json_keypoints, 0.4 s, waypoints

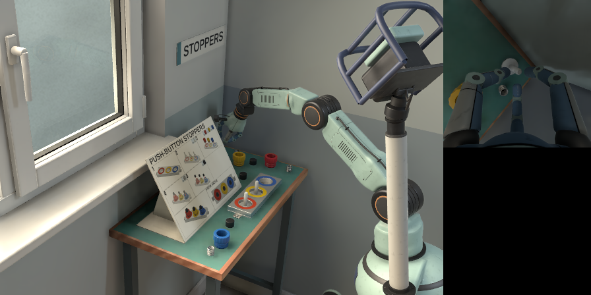R 718 -234 77, 46 -8 -88, 28 -93 24, 30, tips 0 -22 146, 20 12 146, -20 12 147. Base. Camera -207 1464 997, 43 -78 -44, -86 -50 5
{"arm": {"points": [662.3, -223.8, 183.3, 710.7, -210.9, 71.5, 724.7, -257.1, 83.3], "thumb": [0.0, -22.3, 146.2], "index": [20.0, 11.6, 146.3], "middle": [-20.0, 11.7, 146.5]}, "base": [0.0, 0.0, 0.000]}

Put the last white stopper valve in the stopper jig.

{"arm": {"points": [674.4, -225.7, 161.9, 724.2, -217.4, 51.2, 735.5, -254.4, 60.7], "thumb": [0.0, -18.3, 146.2], "index": [16.0, 9.6, 146.3], "middle": [-16.0, 8.7, 146.5]}, "base": [0.0, 0.2, 0.000]}
